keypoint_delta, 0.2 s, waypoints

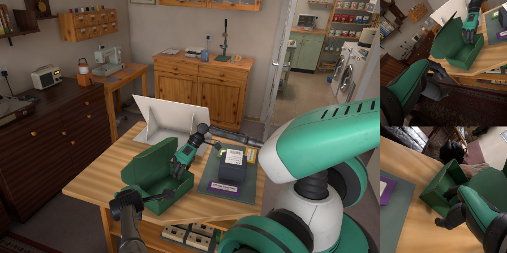R -8 745 887, -18 98 12, -58 0 -82, 54, tips 15 13 124, 23 82 125, 6 82 125, -10 40 70, -22 39 59. L -140 621 551, 3 98 18, 30 17 -94, 30, tips 14 -24 124, 24 -69 125, 6 -69 125, -10 -40 66, -21 -39 60. Base. Camera 791, 2 49 87, 100 -3 0

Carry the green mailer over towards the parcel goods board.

R499460500520500524484500476t500482500i500515500m500517500r500501502l500500500 L499500500503501497500499505t500500500m500500499r500499500l500500500 B500500500
